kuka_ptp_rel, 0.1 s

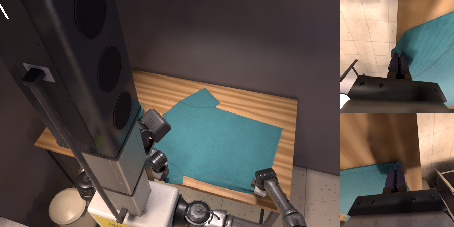R joints 84 93 -104 122 79 -74 -51, 334 -476 25, 0 0 -100, -99 13 0, 4. L joints 82 19 -104 134 72 -84 20, 281 26 25, 1 0 -100, 99 -13 0, 4. Torso joints 327. Base. Camera -323 -315 1450, 56 23 -79, 30 -95 -6

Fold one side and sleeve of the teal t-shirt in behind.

R: PTP_REL {A1 -0.07, A2 0.15, A3 -0.02, A4 0.23, A5 -0.09, A6 0.05, A7 0.09}
R: GRIP(3.8)
L: PTP_REL {A1 -0.06, A2 -0.01, A3 -0.06, A4 0.31, A5 -0.12, A6 -0.09, A7 0.33}
L: GRIP(4.1)
